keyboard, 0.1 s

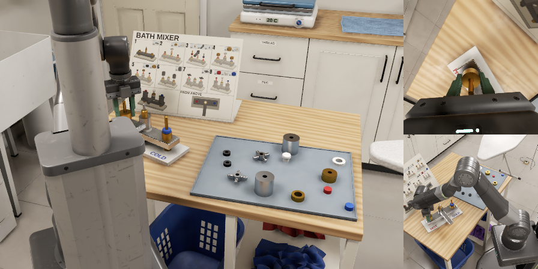R -256 650 1238, 0 100 0, 91 0 42, 39. Base. Camera 737, 0 51 86, 100 0 0

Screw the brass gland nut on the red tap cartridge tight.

> e11 x13
